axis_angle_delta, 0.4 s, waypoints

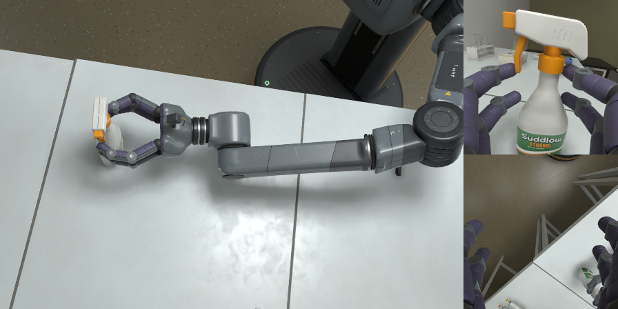R 566 -242 273, 0 0 -100, 0 100 0, 151, tips 22 -87 176, 22 87 176, -22 87 176, -22 -87 176. L 896 -22 137, 82 -58 2, -58 -81 8, 59, tips 22 37 176, 22 -41 176, -22 -38 176, -22 40 176. Camera 1040 433 1201, -28 -23 -93, -78 61 9

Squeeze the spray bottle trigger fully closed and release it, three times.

right position: 0.0 0.0 0.0
left position: 0.0 -0.1 0.1; gripper: 3.9; thumb: 0.0 -1.3 -0.3; index: 0.0 1.8 -0.4; middle: 0.0 1.8 -0.4; ring: 0.0 -1.7 -0.4
